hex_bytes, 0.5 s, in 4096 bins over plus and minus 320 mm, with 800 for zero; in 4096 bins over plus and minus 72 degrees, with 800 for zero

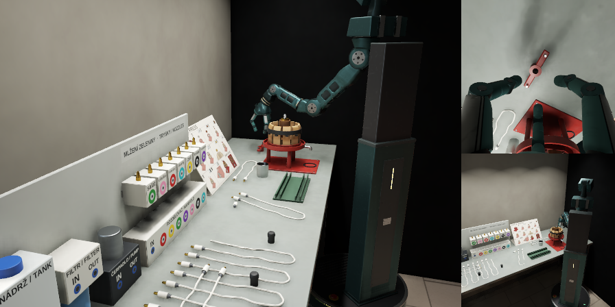R 181 507 2168, 0 100 0, 96 0 -29, 63, tips 0 -40 152, 34 20 152, -35 20 152. Base. Camera 637, 0 29 96, 100 1 0

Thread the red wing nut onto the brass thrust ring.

7FE7FF91380080080091E800800800800800800800800800800800800
